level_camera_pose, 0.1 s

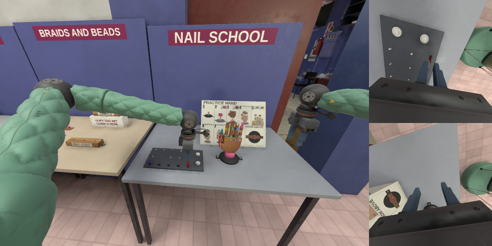R 513 340 521, 0 100 0, -11 0 -99, 53. L 18 448 526, 0 100 0, -9 0 -100, 14. Camera 521, 0 44 90, 100 0 0
R628585380500600500489500401053 L504612382500600500491500400014

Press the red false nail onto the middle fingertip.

L505616382
